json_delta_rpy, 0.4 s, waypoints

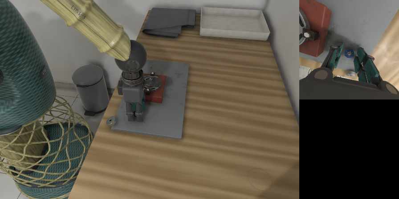R 603 -196 38, 0 0 -100, -7 -100 0, 42. Camera 678 -658 601, -4 68 -74, 100 3 -3

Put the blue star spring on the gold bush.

{"arm": {"position": {"x": 0.8, "y": 0.1, "z": 0.4}, "rotation": {"roll": -0.1, "pitch": -0.4, "yaw": -0.6}, "grip": 0.20}}
